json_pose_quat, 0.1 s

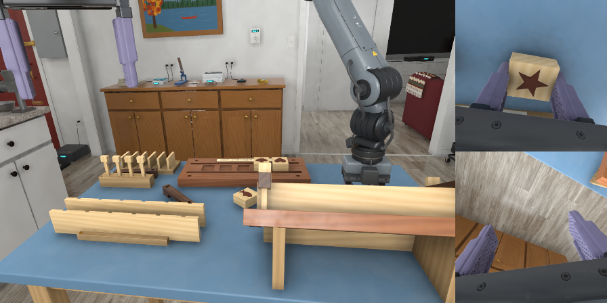R 317 46 1227, 0 0 -100, 0 100 0, 94. L 289 591 869, 1 0 -100, 63 78 0, 53. Base. Camera 680 42 1263, -83 41 -37, 46 89 -5
{"right": {"position": [0.317, 0.046, 1.227], "rotation": [0.000, 0.000, 1.000, 0.000], "gripper": 0.094}, "left": {"position": [0.289, 0.591, 0.869], "rotation": [0.003, 0.332, 0.943, 0.001], "gripper": 0.053}, "base": [0.000, 0.000, 0.000]}

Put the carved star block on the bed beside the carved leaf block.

{"left": {"position": [0.268, 0.586, 0.890], "rotation": [0.003, 0.373, 0.928, 0.001], "gripper": 0.043}}
